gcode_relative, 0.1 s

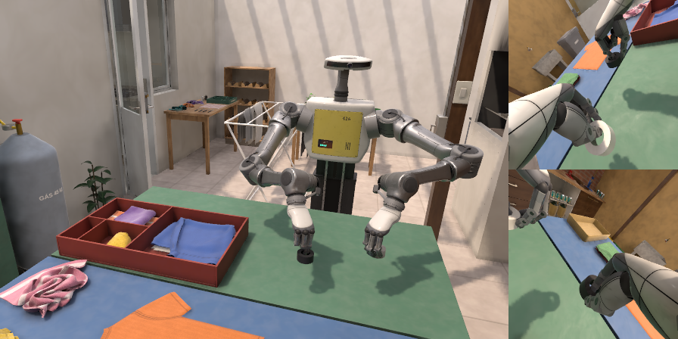R 778 -20 954, 3 1 -100, 90 44 3, 0, tips 17 40 134, 17 61 135, 7 48 68, -11 47 60. L 719 196 963, -4 3 -100, -86 51 5, 5, tips 17 -40 134, 25 -61 136, 6 -62 135, -11 -56 131. Base. Camera 1790 115 1595, -90 -27 -34, -30 95 2

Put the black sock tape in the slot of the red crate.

T1 G91 G1 X-0.3 Y1.0 Z0.3 A0.0 B0.0 C0.0 S0.4
T2 G91 G1 X-0.3 Y1.0 Z0.0 A0.0 B0.0 C0.0 S0.0
M100 (base) 2.0 -5.3 -0.2
